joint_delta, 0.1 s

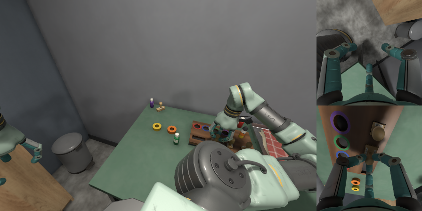R joints 109 147 -85 127 -146 136 23, 16 -575 75, 8 -4 -100, 10 99 -3, 16, tips 0 -16 146, 14 8 146, -14 8 146. L joints 106 1 -93 76 -124 118 39, 532 -41 183, 16 13 -98, 98 6 17, 67, tips 0 41 146, 36 -21 147, -36 -21 146. Torso joints 260. Base. Head -60 34. Camera 67 -80 533, 41 -72 -57, -87 -50 0

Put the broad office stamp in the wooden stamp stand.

R500500500500500500500502t500498500i502501500m498501500 L500500500500500500500501t500501500i500500500m500500500 B500500500
